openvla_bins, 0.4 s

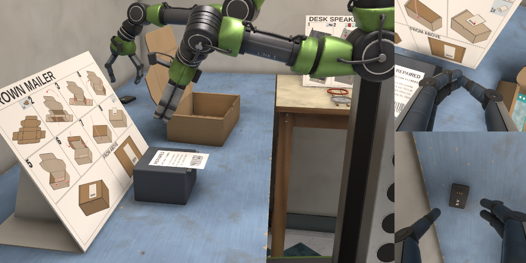R -256 -187 1542, 1 93 36, 99 5 -15, 71, tips 0 -45 145, 12 44 147, -12 44 147. L -82 -41 1020, -42 85 31, -2 -35 94, 0, tips 0 3 144, 12 -5 146, -12 -5 146. Base. Camera 1252, -1 -94 -35

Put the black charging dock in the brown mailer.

124 153 141 128 125 126 146 128 128 128 128 128 128 128 128 128 128 128 128 128 128 128 0 128 128 128 128 128 128 128 128 128 128 128 128
